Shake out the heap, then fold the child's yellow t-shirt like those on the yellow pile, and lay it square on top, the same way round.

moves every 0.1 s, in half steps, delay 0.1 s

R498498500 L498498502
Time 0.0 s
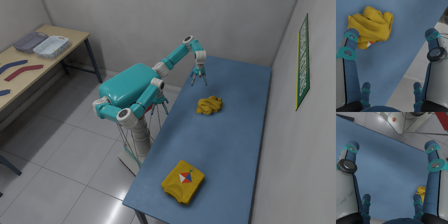C548 R470779502500600500572500569126t500427623i572500623m500572623r428500623e430737445 L544774566499600500429500430126t500573623i573500623m500427623r427500623e530739636

B502500504
B506500516
B511500533
R502498504 B517501548
L502498502 B521503558
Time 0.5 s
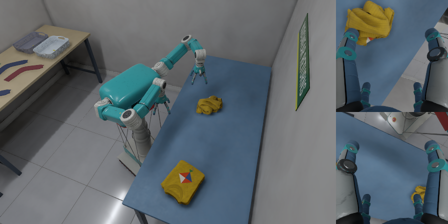C548 R475779503500600500568500574126t500427623i572500623m500572623r428500623e436737443 L544774572500600500433500426126t500573623i573500623m500427623r427500623e528739638

B525504566
L500498502 B526505565
B526507556
B524509546
B521511536
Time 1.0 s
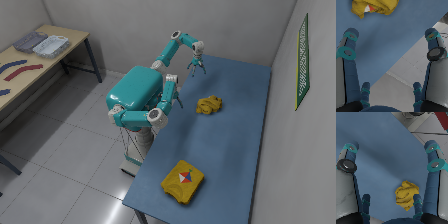C548 R495779511500600500544500590126t500427623i572500623m500572623r428500623e473737443 L542774596500600500456500410126t500573623i573500623m500427623r427500623e508739656

B516512524
B511514509
R498496498 L498496498 B505515495
L498496498
hold
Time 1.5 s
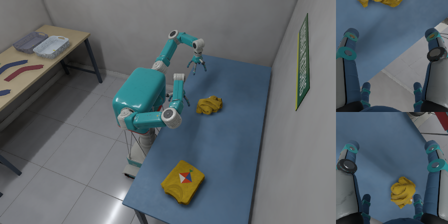C548 R504779513500600500537500593126t500427623i572500623m500572623r428500623e491737444 L544774602499600500464500407126t500573623i573500623m500427623r427500623e502739660

R496498502
L498498502
hold
hold
hold
